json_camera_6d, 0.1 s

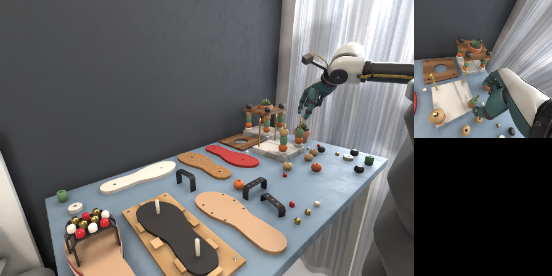R 348 -90 789, -25 90 36, 11 -35 93, 38, tips 16 10 124, 16 84 125, 7 43 70, -10 41 61, -22 40 55. Base. Camera 346, -4 -94 -33
{"arm": {"position": [0.348, -0.090, 0.789], "rotation": [-0.962, -0.272, 0.012, 0.110, -0.347, 0.931], "gripper": 0.038, "thumb": [0.016, 0.010, 0.124], "index": [0.016, 0.084, 0.125], "middle": [0.007, 0.043, 0.070], "ring": [-0.010, 0.041, 0.061], "little": [-0.022, 0.040, 0.055]}, "base": [0.000, 0.000, 0.000]}

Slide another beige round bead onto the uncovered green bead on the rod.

{"arm": {"position": [0.358, -0.071, 0.788], "rotation": [-0.962, -0.272, 0.012, 0.109, -0.345, 0.932], "gripper": 0.040, "thumb": [0.016, 0.009, 0.124], "index": [0.016, 0.084, 0.125], "middle": [0.007, 0.044, 0.073], "ring": [-0.010, 0.041, 0.064], "little": [-0.021, 0.040, 0.057]}, "base": [0.000, 0.000, 0.000]}
